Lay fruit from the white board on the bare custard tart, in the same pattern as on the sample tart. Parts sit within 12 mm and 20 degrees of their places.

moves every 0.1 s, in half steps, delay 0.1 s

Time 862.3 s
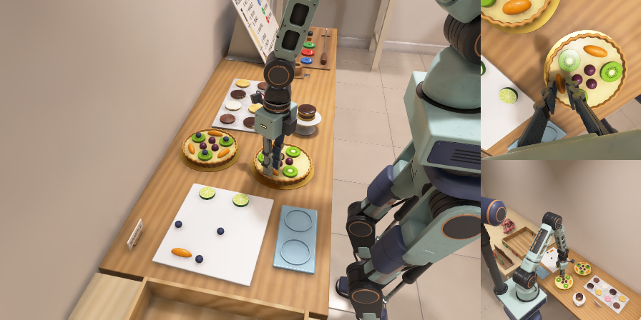C541 R526656427500600500566500575022e554504424

R496474498
R486462485500496500500
R476460471502492499507
R457468450502488499500
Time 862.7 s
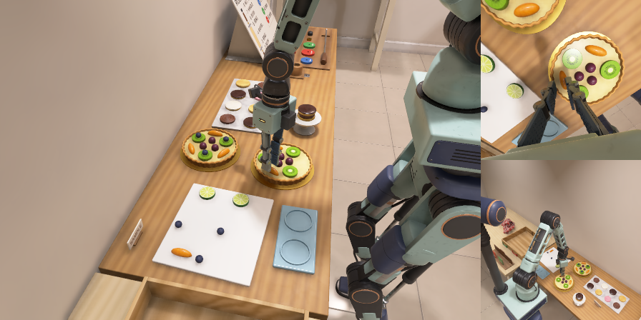C541 R523649424499600500564500577023e558499421

R443480430500486500500
R433490420500486500500
R430498420500486500500
R429502418500486500500
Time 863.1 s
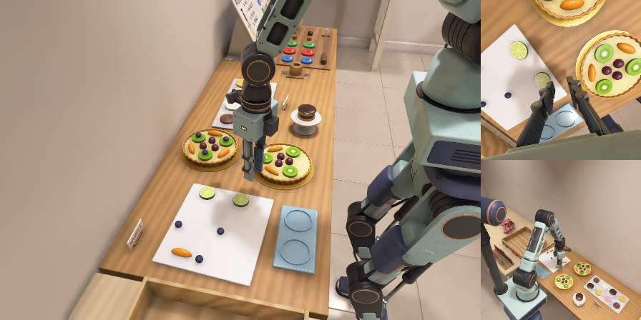C541 R509646408500600500555500583029e556503411

R429500418498486501500
R432500419498486501500
R430502417498484501500
R430506417498484501500
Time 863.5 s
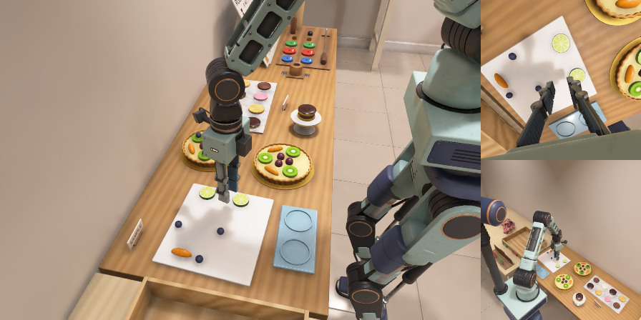C541 R494646390500600500546500589029e550511402

R429508418500486500500
R432510423501486502500
R436514425500486503500
R445518436497486502500
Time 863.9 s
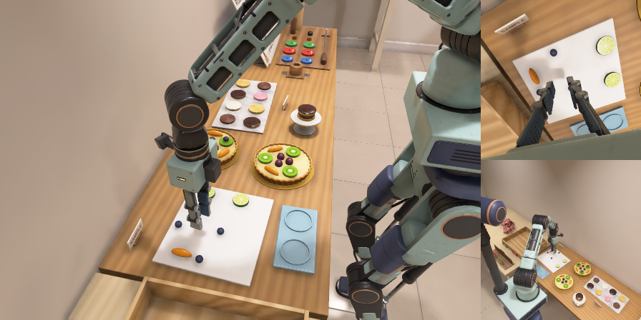C541 R480648373501600501536499593029e545525394

R454520449498486501500
R468520464500488503500
R479516476500490503500
R492508489
